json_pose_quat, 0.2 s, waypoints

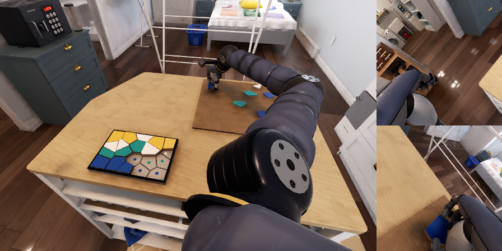R 354 -791 26, 0 0 -100, 68 -73 0, 28, tips 16 18 107, 16 77 108, 6 44 66, -10 42 59, -22 41 53. L 610 -9 232, 0 0 -100, -100 0 0, 96, tips 15 12 123, 21 -106 124, 4 -106 125, -13 -107 122, -28 -104 102. Base. Head -61 44. Camera 90 -73 496, 35 -63 -70, -88 -48 0
{"right": {"position": [0.354, -0.791, 0.026], "rotation": [0.001, -0.931, -0.365, 0.001], "gripper": 0.028, "thumb": [0.016, 0.018, 0.107], "index": [0.016, 0.077, 0.108], "middle": [0.006, 0.044, 0.066], "ring": [-0.010, 0.042, 0.059], "little": [-0.022, 0.041, 0.053]}, "left": {"position": [0.610, -0.009, 0.232], "rotation": [0.003, -0.708, 0.706, 0.000], "gripper": 0.096, "thumb": [0.015, 0.012, 0.123], "index": [0.021, -0.106, 0.124], "middle": [0.004, -0.106, 0.125], "ring": [-0.013, -0.107, 0.122], "little": [-0.028, -0.104, 0.102]}, "base": [0.000, 0.000, 0.000], "head": [-1.067, 0.772]}

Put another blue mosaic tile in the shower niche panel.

{"right": {"position": [0.355, -0.778, 0.040], "rotation": [0.001, -0.911, -0.413, 0.001], "gripper": 0.013, "thumb": [0.016, 0.026, 0.105], "index": [0.017, 0.068, 0.106], "middle": [0.006, 0.044, 0.063], "ring": [-0.010, 0.043, 0.056], "little": [-0.021, 0.042, 0.052]}, "left": {"position": [0.610, -0.008, 0.233]}, "head": [-1.065, 0.772]}
